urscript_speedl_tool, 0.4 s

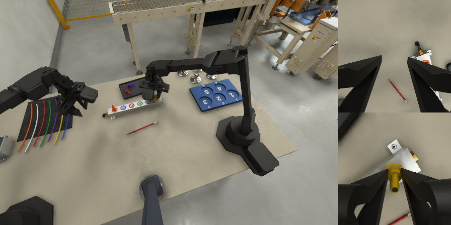R -74 612 523, 0 100 0, 97 0 -23, 19. L -368 505 355, 1 100 1, 14 -1 99, 38. Camera 657, 0 82 57, 100 0 0

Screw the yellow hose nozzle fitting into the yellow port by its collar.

speedl(in_tool([0.000, 0.000, 0.001, 0.00, 0.00, 2.08]), a=5) # right
rq_move(198) # right
speedl(in_tool([0.000, 0.000, 0.000, 0.00, 0.00, 0.00]), a=5) # left
rq_move(109) # left
